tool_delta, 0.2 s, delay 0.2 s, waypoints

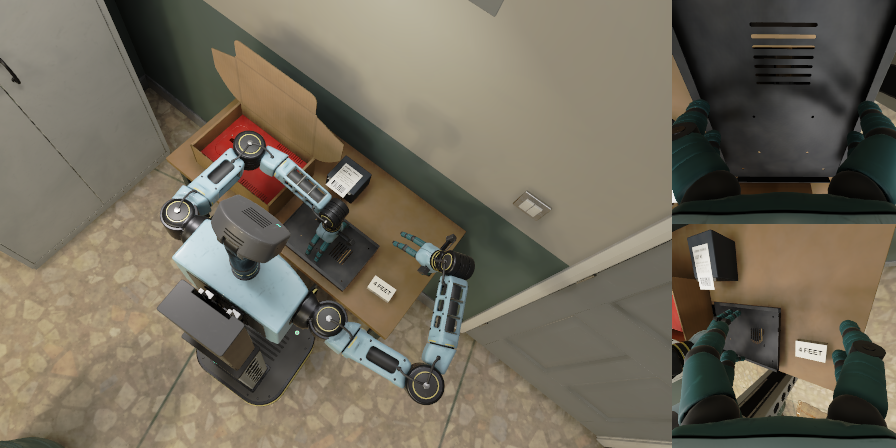R 366 1286 444, -26 87 42, 72 47 -51, 112, tips 19 -66 131, 19 66 131, -19 66 131, -19 -66 131. L 116 1433 537, 0 100 0, -63 0 -78, 112, tips 19 80 122, 19 -81 122, -19 -80 122, -19 80 122. Base. Camera 1486, 9 92 38, 99 -10 0

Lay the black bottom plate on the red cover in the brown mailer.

R500500500500500500499t500500500i500500500m500500500r500500500 L499499499500500500499t500500500i500500500m500500500r500500500 B500500500
